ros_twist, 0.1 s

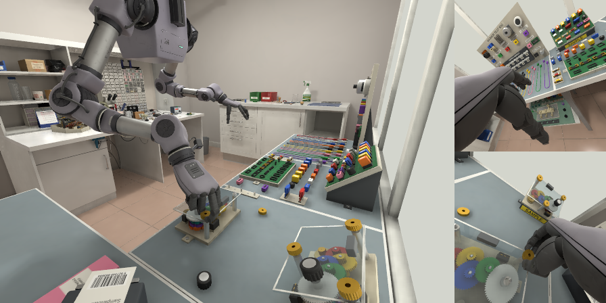R 350 -454 86, -1 1 -100, 87 -49 -1, 18, tips 14 30 124, 22 63 125, 5 63 125, -12 42 56, -28 39 51. L 289 320 189, 24 0 -97, -97 0 -24, 96, tips 15 12 123, 26 -105 124, 5 -106 125, -16 -106 122, -40 -102 103. Base. Camera 504 -867 391, -22 92 -31, 97 22 -1

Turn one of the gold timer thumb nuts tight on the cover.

right_twist: {linear: {x: 0.000, y: 0.000, z: 0.000}, angular: {x: 0.00, y: 0.01, z: -1.99}}
right_gripper: {position: 0.003}
right_thumb: {thumb_x: 0.000, thumb_y: 0.000, thumb_z: 0.000}
right_index: {index_x: 0.000, index_y: 0.000, index_z: 0.000}
right_middle: {middle_x: 0.000, middle_y: 0.000, middle_z: 0.000}
right_ring: {ring_x: 0.000, ring_y: 0.000, ring_z: 0.000}
right_little: {little_x: 0.000, little_y: 0.000, little_z: 0.000}
left_twist: {linear: {x: 0.000, y: 0.000, z: 0.000}, angular: {x: 0.00, y: 0.00, z: 0.00}}
left_gripper: {position: 0.096}
left_thumb: {thumb_x: 0.000, thumb_y: 0.000, thumb_z: 0.000}
left_index: {index_x: 0.000, index_y: 0.000, index_z: 0.000}
left_middle: {middle_x: 0.000, middle_y: 0.000, middle_z: 0.000}
left_ring: {ring_x: 0.000, ring_y: 0.000, ring_z: 0.000}
left_little: {little_x: 0.000, little_y: 0.000, little_z: 0.000}
cmd_vel: {linear: {x: 0.000, y: 0.000}, angular: {z: 0.00}}
